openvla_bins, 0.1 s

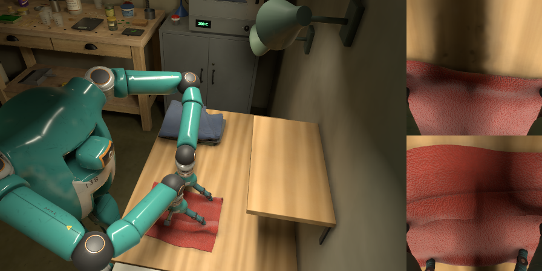R -99 306 1108, -1 64 76, -97 -18 13, 126, tips 0 -102 126, 12 102 129, -12 103 128. L -72 245 1200, -4 75 66, 98 15 -11, 126, tips 0 102 125, 12 -102 128, -12 -102 129. Base. Camera 1783, 3 -75 -66

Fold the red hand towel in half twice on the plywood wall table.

128 129 129 128 128 128 255 128 128 128 128 128 128 128 128 128 128 128 128 128 128 128 255 128 128 128 128 128 128 128 128 128 128 128 128
